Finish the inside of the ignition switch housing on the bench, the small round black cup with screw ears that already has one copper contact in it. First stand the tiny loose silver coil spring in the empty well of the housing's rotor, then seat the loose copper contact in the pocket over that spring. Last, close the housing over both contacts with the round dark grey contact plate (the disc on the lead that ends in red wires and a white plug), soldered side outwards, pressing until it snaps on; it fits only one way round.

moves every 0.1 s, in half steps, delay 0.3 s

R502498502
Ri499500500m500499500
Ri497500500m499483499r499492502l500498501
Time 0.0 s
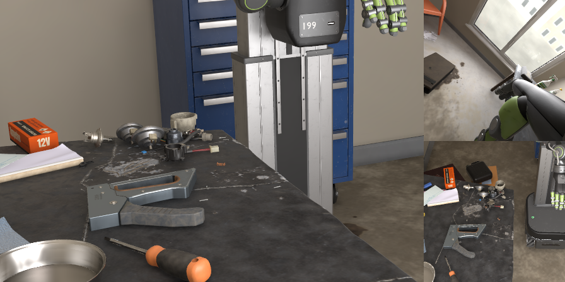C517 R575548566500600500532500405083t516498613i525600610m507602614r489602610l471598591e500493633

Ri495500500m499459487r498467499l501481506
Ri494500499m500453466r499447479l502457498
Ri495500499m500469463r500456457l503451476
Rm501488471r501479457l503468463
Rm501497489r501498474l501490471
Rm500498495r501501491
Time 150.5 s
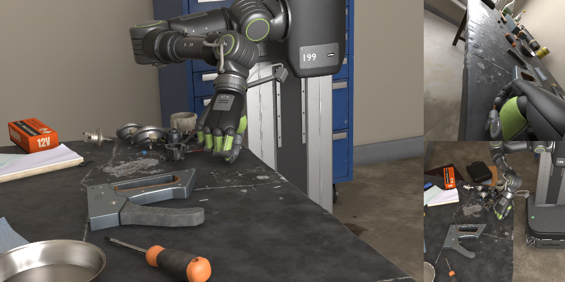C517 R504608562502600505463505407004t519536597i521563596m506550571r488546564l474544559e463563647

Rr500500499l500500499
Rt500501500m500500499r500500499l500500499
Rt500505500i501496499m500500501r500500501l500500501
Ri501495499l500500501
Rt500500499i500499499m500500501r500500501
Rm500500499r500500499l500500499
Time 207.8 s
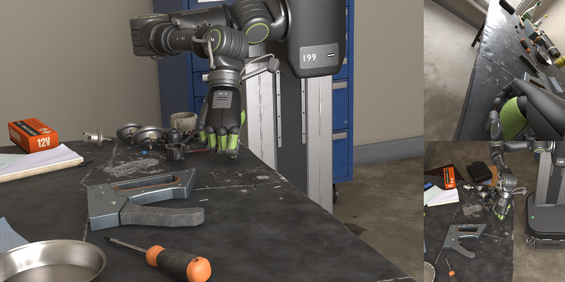C517 R505606562503599515482516403004t518535597i522562596m507550568r488547561l474544555e463559645

Rt501503499i500499500
hold
hold
Rt500502499
hold
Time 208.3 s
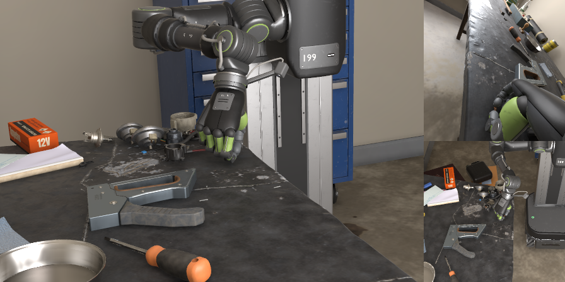C517 R505607562506599514462516409004t518535597i522562596m507550568r488547561l474544555e464555643

hold
Ri500499499r500500501
Rm500500501l500500501
Rt500501499
hold
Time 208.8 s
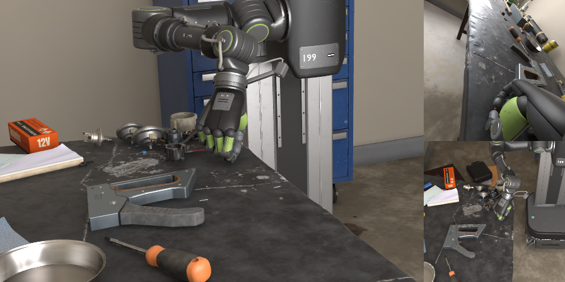C517 R505607562506599514462516409004t518535597i521562597m507550568r488547561l474544555e464555643

hold
Rt500501500
Rt500500501i500500501
Rt500499500i500501500
Rt500498500i500503501
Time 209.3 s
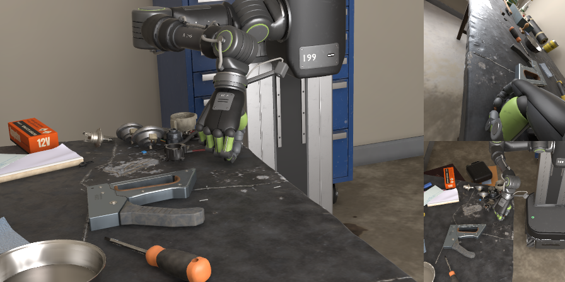C517 R505607562506599514462516409004t518535597i522562596m507550569r488547561l474544556e464555643

Rt500496500i499507500m500500501r500500501l500500501
Rt500498500r500500502
Rm500500502
Ri500501500l500500501
hold
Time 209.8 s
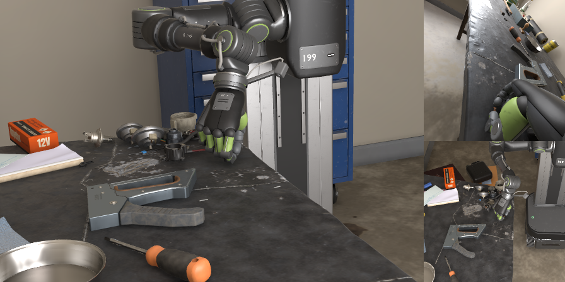C517 R505607562506599514462516409006t518534597i521564597m507550569r488547561l474544556e464555643

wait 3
R500500500502504498500
R498502500504506497500
R498504500
hold
hold
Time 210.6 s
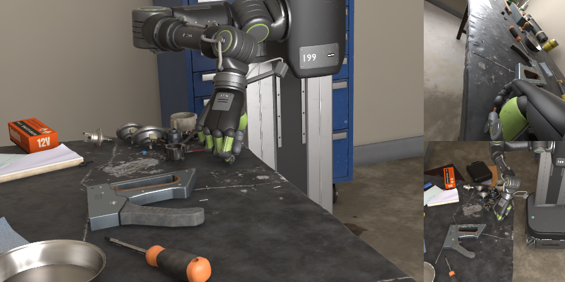C517 R505607562507599515461517409010t518533597i521569597m507550571r488547563l474544558e464555643

hold
Rt500505500i500496500
hold
Ri500496500
Ri501495499
Ri501495499
Rt500497500i500499500
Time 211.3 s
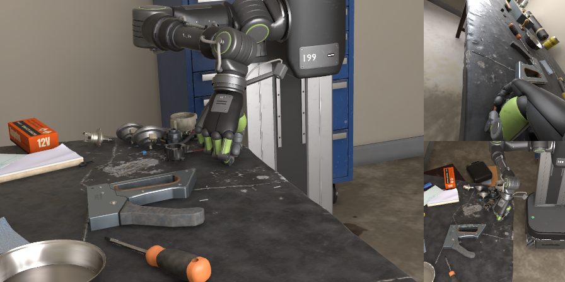C517 R505608562507598516460518410007t518535597i521567597m507550571r488547563l474544558e465554642

Rt501499499m500500499r500499499l500500499
Rt501501499i500498499m500500498r500500498
Rr500500498l501500498
Rt500501500i500499500m500500501r500500501l500500501
Rt500502499i500499499m500500501r500500501l500500501
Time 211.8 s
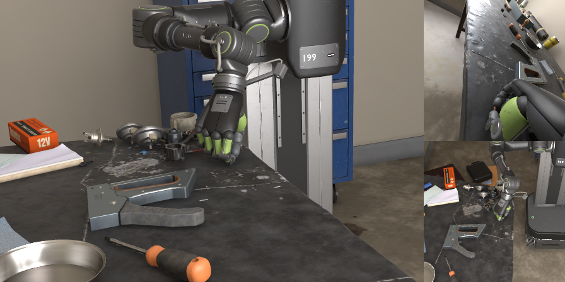C517 R505607562507598516460518410004t518535598i522562597m507550571r488547563l474544558e465554642

Rm500500499l500501500
Rr500500499
Rr500500498l500500498
hold
hold
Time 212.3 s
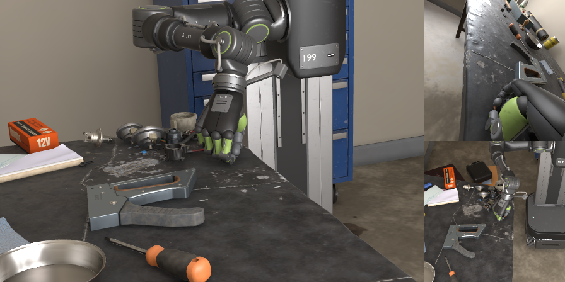C517 R505607562507598516460518410004t518535597i522562596m507550570r488546563l474544557e465554642

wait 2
R502496502
R502494502500498500500
R502492502498484500500
R500492500498470500500
R500494500498462500500
R502496500500462500500
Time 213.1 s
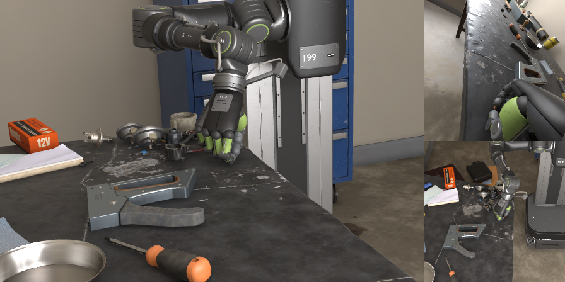C517 R505607562507598516460518410004t518535597i522562596m507550568r488546561l474544556e465554643

R504498501500460500500
R504498501498460498500
R502498502498460498500
R502498502498460498500
R502498500498462500500
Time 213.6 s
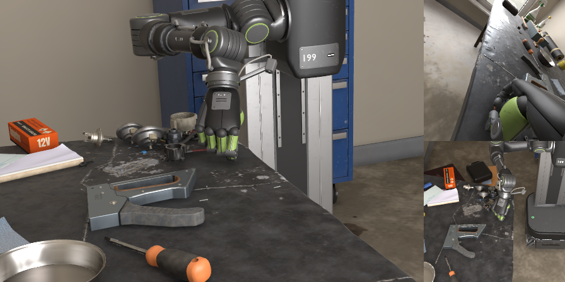C517 R505606562502599517489517402004t518535597i522562596m507550568r488546561l474544556e463559646

R502500500498460500500
R502500502498460500500
R502498502498460498500
R502498502500460498500
R502498502500460500500
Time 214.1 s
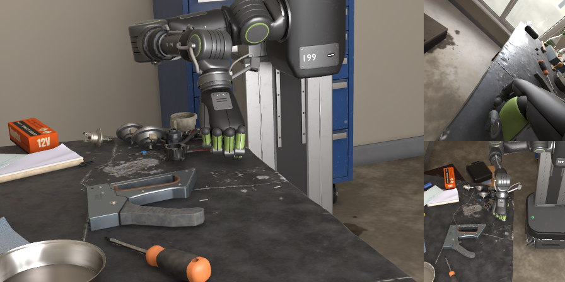C517 R505606562498599515520515403004t518535597i522562596m507550568r488546561l474544556e462563648

R502498502498460500500
R502498502498462500500
R500498502498462500500
R500500502498460500500
R502498502498460498500
